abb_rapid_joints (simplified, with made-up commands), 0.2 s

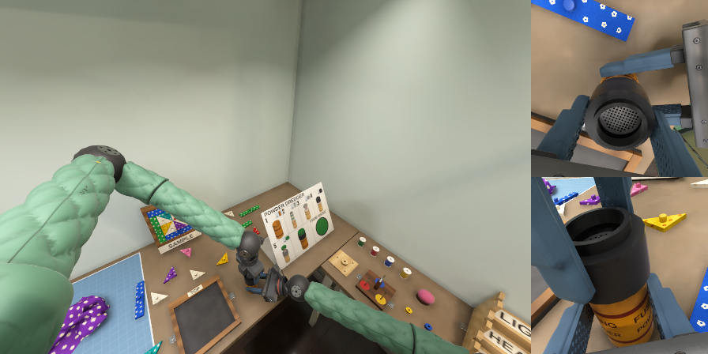R joints 24 36 -70 109 76 -19 136, 529 107 848, 16 93 -34, 98 -17 0, 47. L joints 91 34 -130 124 65 -58 -121, 528 108 904, 0 0 -100, -61 -79 0, 56. Torso joints 865. Base. Camera 151 9 1644, 83 8 -55, 10 -100 0
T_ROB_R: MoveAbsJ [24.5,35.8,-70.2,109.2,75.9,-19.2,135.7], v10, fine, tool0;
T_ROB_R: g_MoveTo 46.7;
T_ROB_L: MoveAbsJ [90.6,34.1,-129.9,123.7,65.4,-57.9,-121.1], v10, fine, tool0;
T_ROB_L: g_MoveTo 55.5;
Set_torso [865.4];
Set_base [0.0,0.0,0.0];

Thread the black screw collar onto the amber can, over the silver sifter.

T_ROB_R: MoveAbsJ [24.5,35.7,-70.2,109.3,75.8,-19.2,135.6], v10, fine, tool0;
T_ROB_R: g_MoveTo 37.3;
T_ROB_L: MoveAbsJ [93.2,32.1,-133.3,123.6,66.0,-54.9,-142.7], v80, fine, tool0;
T_ROB_L: g_MoveTo 68.5;
